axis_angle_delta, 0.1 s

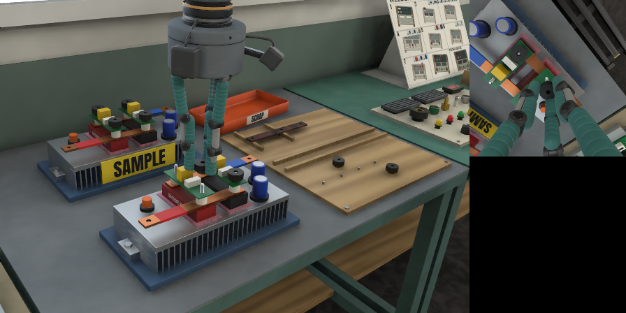R 443 -383 158, 0 1 -100, 0 100 1, 23. Camera 829 139 494, -58 -68 -45, -78 63 6

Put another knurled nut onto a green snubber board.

position: -0.1 0.0 -0.4; rotation: 0.29 0.86 0.42 0.1; gripper: 1.7
